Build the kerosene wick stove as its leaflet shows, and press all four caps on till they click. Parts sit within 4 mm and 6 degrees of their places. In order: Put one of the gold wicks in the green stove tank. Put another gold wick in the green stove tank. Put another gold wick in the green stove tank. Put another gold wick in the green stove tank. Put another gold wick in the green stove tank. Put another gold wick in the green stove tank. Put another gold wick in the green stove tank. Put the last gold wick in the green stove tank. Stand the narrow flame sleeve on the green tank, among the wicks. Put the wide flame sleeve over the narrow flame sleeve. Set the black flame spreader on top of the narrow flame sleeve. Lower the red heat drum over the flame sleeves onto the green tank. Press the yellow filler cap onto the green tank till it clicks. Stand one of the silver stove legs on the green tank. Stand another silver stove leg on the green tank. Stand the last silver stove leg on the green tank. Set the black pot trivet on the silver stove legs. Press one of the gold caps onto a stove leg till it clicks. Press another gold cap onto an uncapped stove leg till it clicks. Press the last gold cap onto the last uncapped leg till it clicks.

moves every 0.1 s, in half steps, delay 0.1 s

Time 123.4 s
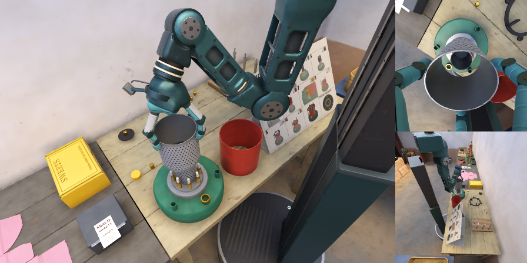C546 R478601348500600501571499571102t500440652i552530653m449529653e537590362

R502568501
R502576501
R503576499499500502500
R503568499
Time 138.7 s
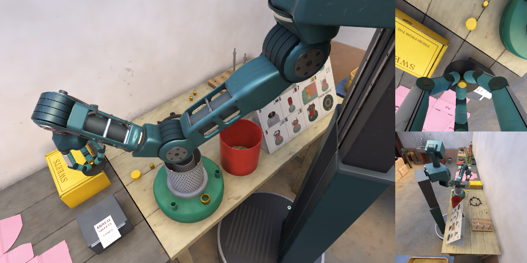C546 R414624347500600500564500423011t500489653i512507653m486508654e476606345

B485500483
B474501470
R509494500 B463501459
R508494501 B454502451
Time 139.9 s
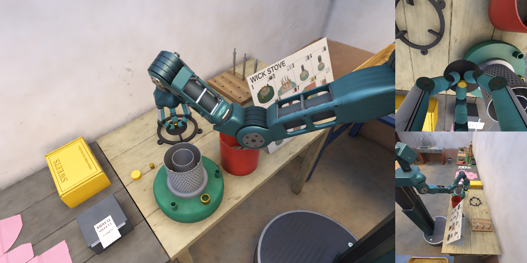C546 R480623383500600500520500402011t500489653i512507653m486508654e534607352

B449503446
B457502454
R496502500 B466502465
B477501475
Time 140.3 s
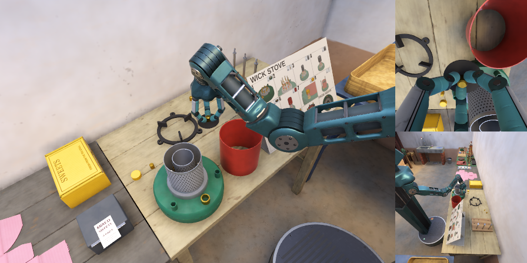C546 R503623386499600500506500400011t500489653i512507653m486508654e551607348

R496502501 B488501488
R494502501
hold
hold
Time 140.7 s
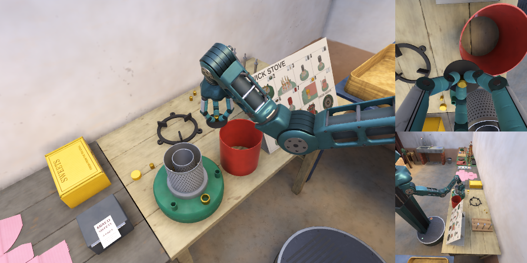C546 R505624386500600500504500400011t500489653i512507653m486508654e554606347

hold
hold
hold
hold
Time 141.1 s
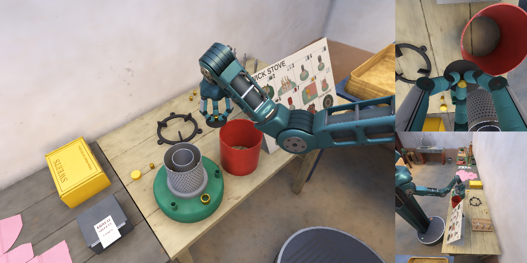C546 R505624386500600500504500400011t500489653i512507653m486508654e554606347

hold
R490488488500496500500 B500500500
R476472472500490500500
R457460447500484500500
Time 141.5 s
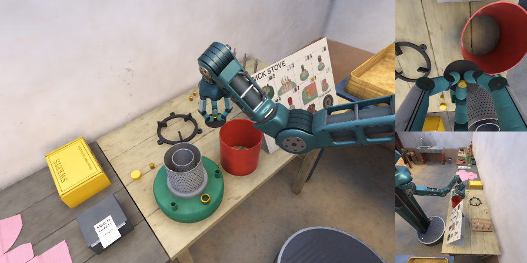C546 R503621384500600500507500400011t500489653i512507653m486508654e552604346

R443456425500478500500
R438464408500474500500
R438478398500474500500
R438496400500474500500
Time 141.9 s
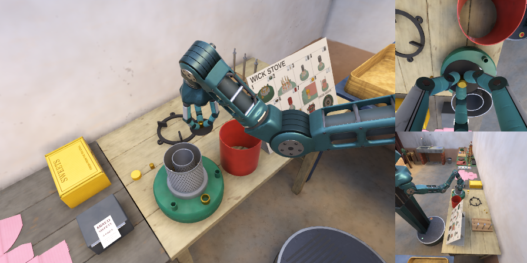C546 R492614368500600500523500403011t500489653i512507653m486508654e546599339

R440510408500476500500
R454516429498482500500
R469514455498488500500
R484508481498492502500
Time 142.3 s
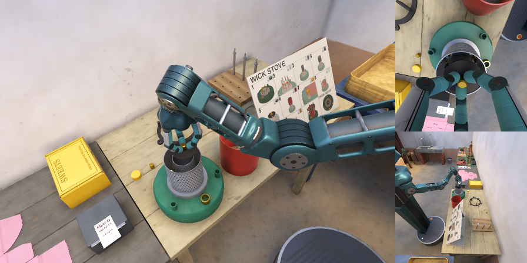C546 R480616350501600500537500407011t500489653i512507653m486508654e542595328

hold
hold
hold
R500498500
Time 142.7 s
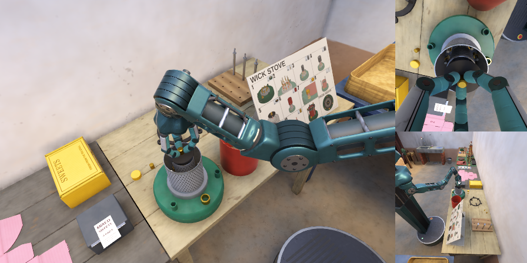C546 R479617349500600500540500408011t500489653i512507653m486508654e542594327

hold
R500500500502500502500
R503506504503500507500
R505512503502500508500
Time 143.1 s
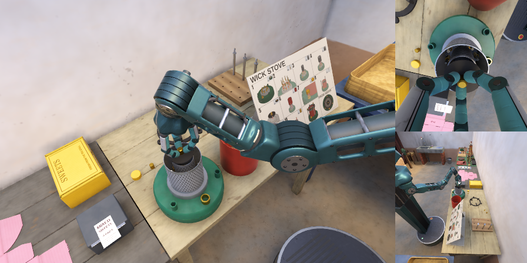C546 R479618349497600501540502408011t500489653i512507653m486508654e542596326

R503516504501500506500
R500516502
R500518500
R500512500
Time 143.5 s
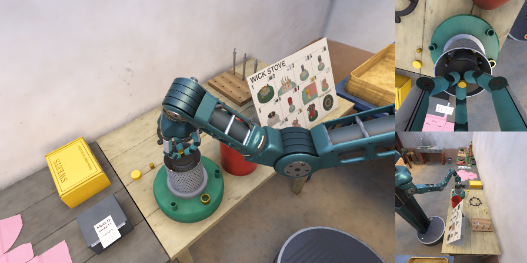C546 R479621349495600502540503408011t500489653i512507653m486508654e544600326

hold
hold
R502500500
hold
R500500500t500500499i496497498m502499500
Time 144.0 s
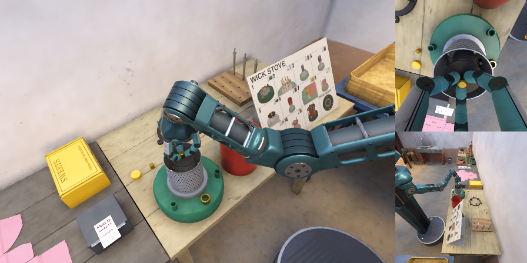C546 R479622349495600502540503408011t500489653i512507653m486508654e545601326

R500500500t500499500i499500500m501500500
Ri501500500m499500500
R500502500t500498500i501501499m499501499
Rt500498500i502501499m498501499
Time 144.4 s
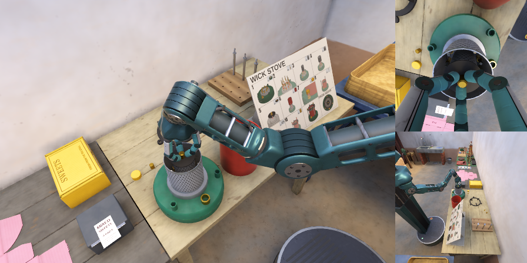C546 R479622349495600502540503408014t500487653i514508653m484509654e545600326

Rt500497500i502501500m498501500
R500492500t500491500i507504500m494503499
R502474500t500489500i509505500m492505499
R504466501i507504500m494503499
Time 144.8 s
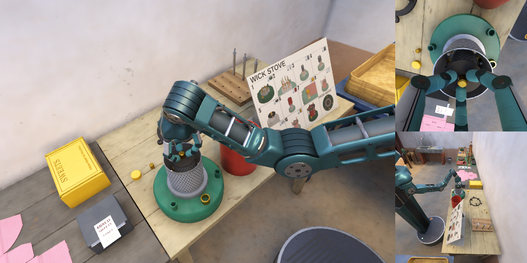C546 R479620349495600502540503408028t500479653i519511653m480512653e544599326

R507468505t500496499i503502499m498501499
R507480507500498498500
R505490503
hold
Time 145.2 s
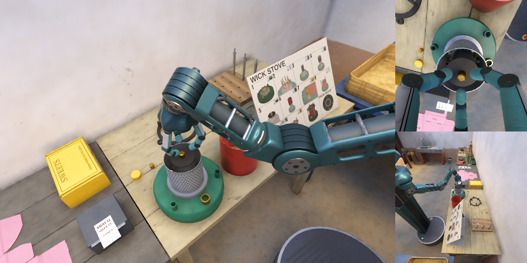C546 R480615350496600501541503409034t500475652i522513652m478513652e543597327

hold
hold
R514494510500498500500t500493500i505503500m495503500
R530490521500494498500t500488500i510506500m490506500
R552490539500486498500t500484500i514508500m486508500
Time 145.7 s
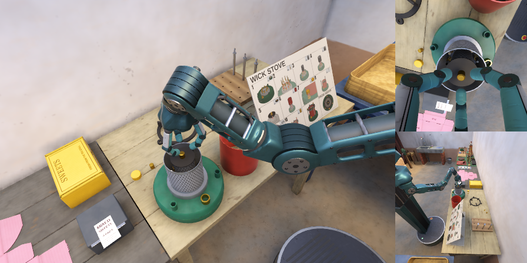C546 R482614351496600501542503409040t500471652i524514652m475514652e544599328

R571496554500482498500t500483500i516509500m484509500
R581510564500480498500t500483500i516509500m484509500
R584524567499478496500t500482500i516509500m484509500
R584538567499482496500t500482500i516509500m484509500
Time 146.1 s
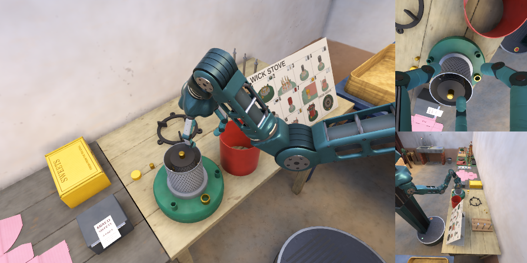C546 R495614361496600501552503415077t500452652i540523652m459523652e549606335

R585546561499490496500t500482500i516509500m484509500
R587550549t500483500i516509500m484509500
R584548535499502496500t500483500i516509500m484509500
R565536522501504496500t500487500i513507500m487507500
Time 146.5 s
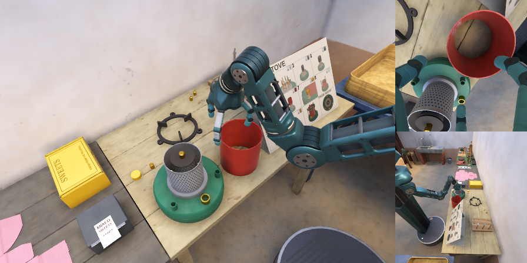C546 R516625375499600500559501419129t500426653i563536653m437536653e565621344

R543522512t500492500
R522512506500502498500
hold
hold
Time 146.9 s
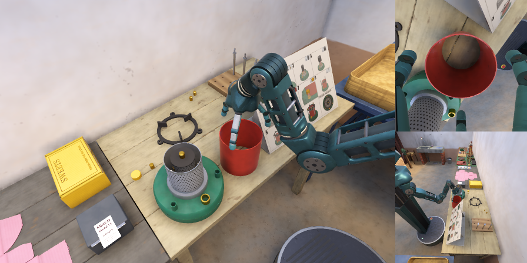C546 R525629378500600500558500418148t500415653i573542653m427542653e570625344

hold
R498514500
R498528500
R498532500
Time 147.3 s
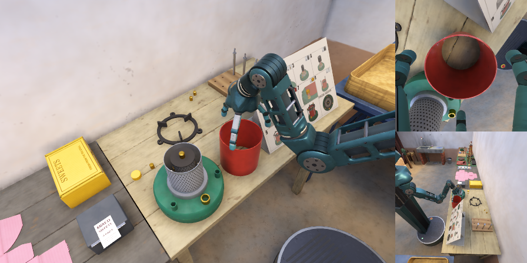C546 R524632378501600500558500418148t500415653i573542653m427542653e571626344

R498532500
R500530500
R500524500
R500514500
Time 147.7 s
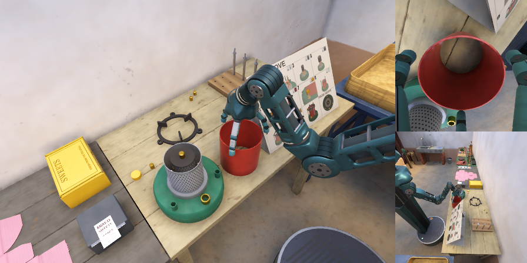C546 R524638378501600500558500418148t500415653i573542653m427542653e574628342

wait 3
Rt500505500i496498500m504497500
hold
Rt500504500i496498500
Rt500503500i497498500m503498500
Rt500503500i497498500m503498500
Rt500503500i499500500
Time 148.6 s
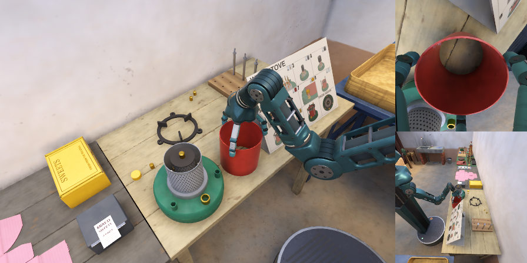C546 R524639378500600500558500418139t500422653i568539653m433539653e575629342

Rt500503500i501501500m503498500
Rt500502501i495497501m504498501
Rt500511502i482490503m516491503
Rt500521503i470483503m528484503
Rt500525502i467481502m533481501
Rm532481501
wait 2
R500490500
R498472502
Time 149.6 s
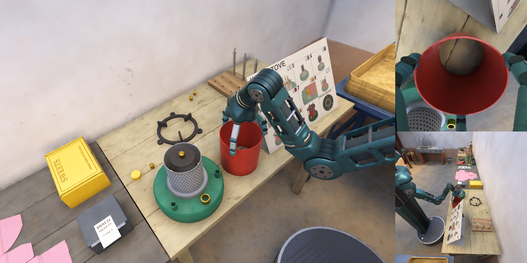C546 R524639378500600500558500418133t500425653i566538653m436537653e575629342

R485446509
R465422519500498500500
R446408529500496500500
R435404533
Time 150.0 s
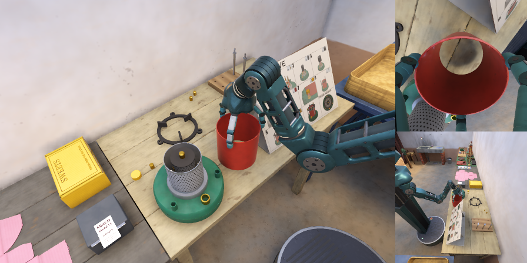C546 R520629380501600500558500419133t500425653i566538653m436537653e568622345

R432402525500498502500
R434398515500496502500
R437394500
R440394485
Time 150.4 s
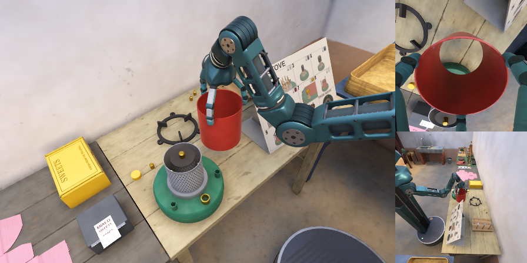C546 R504606385501600500560499420133t500425653i566538653m436537653e550596353

R440400465502498502500
R440410444m531481501
R443430423500498502500m531480501
R447452406m531480501
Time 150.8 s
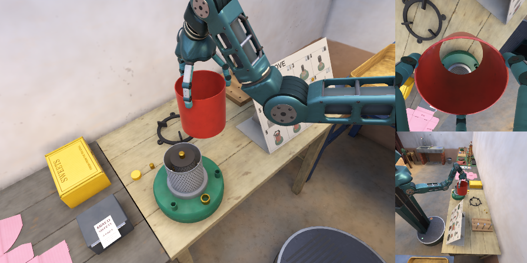C546 R493588379501600500561500421133t500425653i566538653m436537653e542581349

R452476397500498500500m531480501
R458498396500496500500m531480501
R467512413m531480501
R478516439m531480501
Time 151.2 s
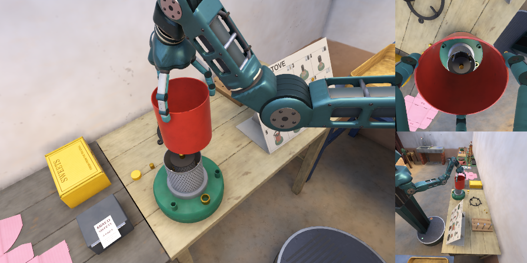C546 R482582357501600500563500422133t500425653i566538653m436537653e537573335

R488510468m531480501
R498504488m531480501
R502498500m531480501
Rm531480501
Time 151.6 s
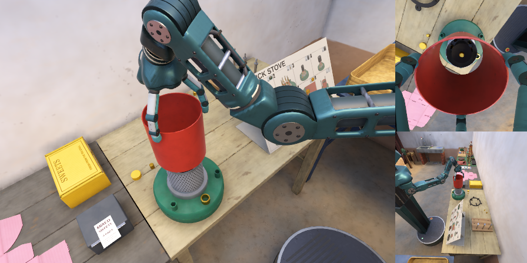C546 R479585348500600500563500422133t500425653i566538653m436537653e536574329

Rm531480501
Rm531480501
Rm531480501
Rm531480501
Rm531479501
R502496500m531479501
Rm530479501
Rm530479501
R502500500m530479501
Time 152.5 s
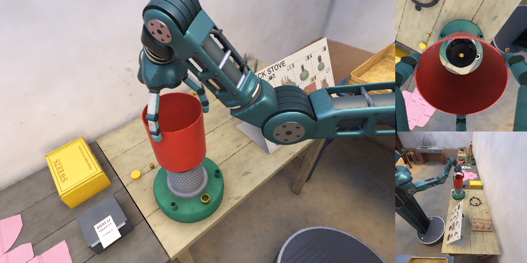C546 R479585348500600500563500422133t500425653i566538653m436537653e536574329

R502516500m530479501
R502536500m530479501
R502558500m530479501
R502574500m530479501
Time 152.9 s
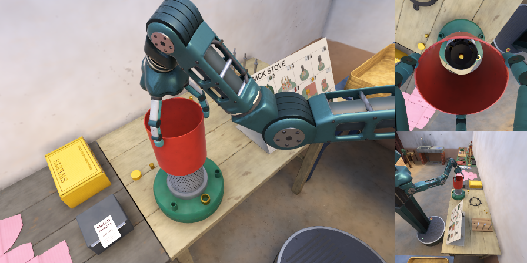C546 R479591348500600500563500422133t500425653i566538653m436537653e536578329

R502580502m530479501
R502580502m530479501
R502578502m530479501
R502574500m530479501
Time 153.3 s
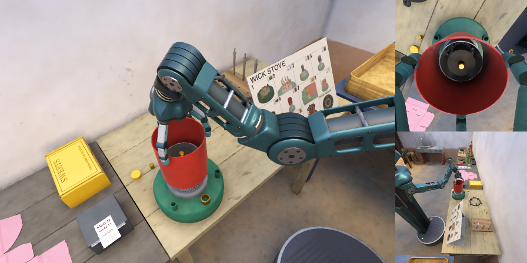C546 R479611349500600500563500422133t500425653i566538653m436537653e541594328

R502556500m530479501
R502540500m530479501
R500530498m530478501
R500526498t499524502m530478501
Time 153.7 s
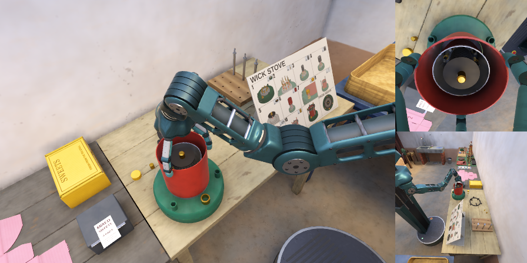C546 R479621349500600500563500422133t500425653i566538653m436537653e544599328

R500514498t499524502m530478501
Rt499523502m530478501
Rt499523502m530478501
Rt499524502m530478501
R500498500t499518502i476486503m522483502
R500500500t500506501i492495502m508494502
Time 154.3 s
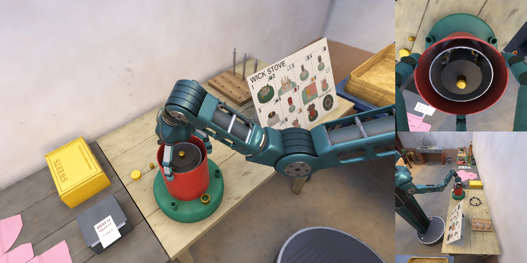C546 R479624348500600500563500422134t500425653i566538653m436537653e545601327

Rt500499500i501500500m499500500
Rt500499500i501501500m499501500
Rt500499500i501501500m499501500
R502500500t500498500i502501500m498501500
R502496500t500494500i504503500m495503500
R502478500t500494500m495503500
R500458500i503502500m496502500
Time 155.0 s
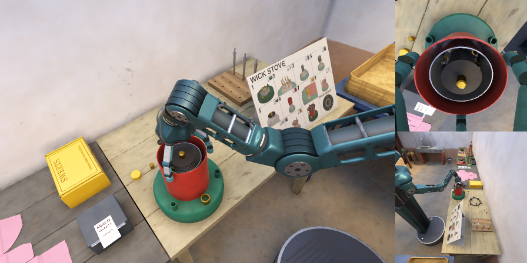C546 R479623348500600500563500422143t500420653i570540653m432540653e545601327

R500450500
R500452500
R500470500
hold
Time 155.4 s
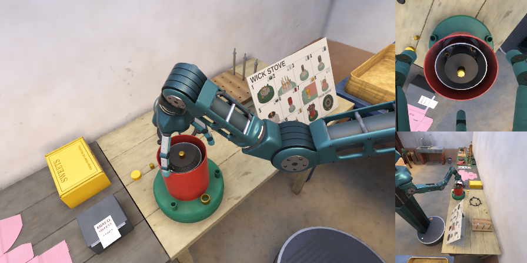C546 R479613348500600500563500422148t500416653i573542652m428542653e542595328

Rm499500500
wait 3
Rt500499499i498499500m500500499
R500498502t500515505i489494504m511494504
Ri489494504
Rt500515504i489494503m511494503
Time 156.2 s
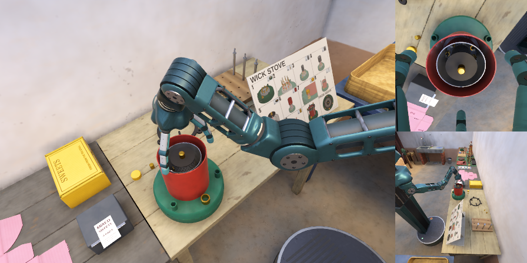C546 R479612349500600500563500422139t500423655i568539654m432539655e542595328

Rt500516504i489494503m511494503
Rt500516503i489494502m509495502
Rt500516502i489494502m508495501
Rt500511500i489494501
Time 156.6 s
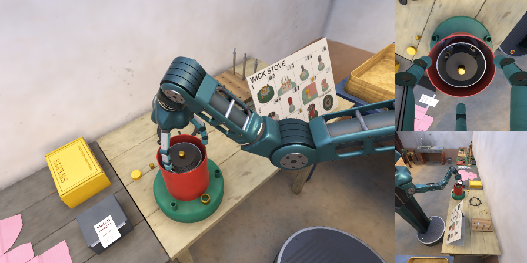C546 R479612349500600500563500422106t500443660i554531658m444532658e542595328

Rt500508500i489494501m504498500
Rt500506499i489494500m504498499
Rt500506499i489494500m504498500
Rt500506498i489494499m504498499
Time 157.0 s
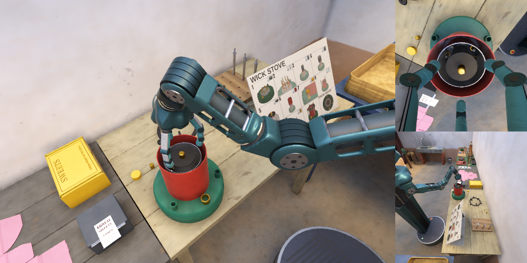C546 R479612349500600500563500422084t500454660i542524659m450529658e542595328

Rt500507498i503502498m498501498
Rt500507498i489494498m504498499
Rt500507497i489494498m505497499
Rt500507497i489494498m507496499
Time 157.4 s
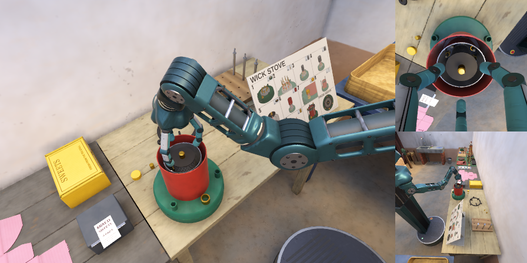C546 R479612349500600500563500422074t500462657i537521657m451528656e542595328

Rt500506497i490494497m505497499
Rt500506497i490494497m505497499
Ri490494497m504497499
Ri490494496m504498499
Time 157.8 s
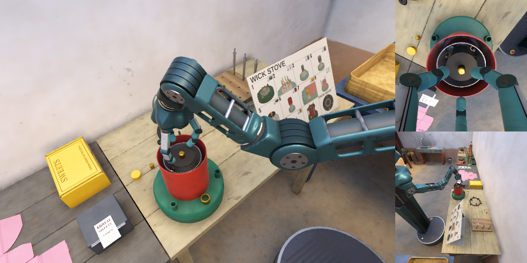C546 R479612349500600500563500422052t500470654i522513654m459524655e542595328

Ri490494496m503498499
Ri490495495m503498498
Ri491495495
Ri491495494m502499499
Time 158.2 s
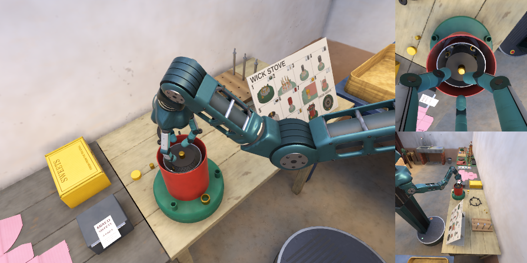C546 R479612349500600500563500422036t500472652i508505649m464521653e542595328

Ri491495494
Ri493496495
Ri492495493
Ri492495493
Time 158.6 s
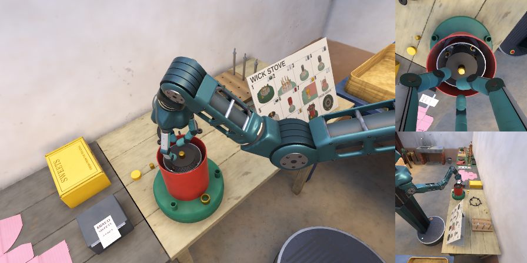C546 R479612349500600500563500422029t500473652i499500643m465520653e542595328

Ri493496494
Ri496498495
hold
hold
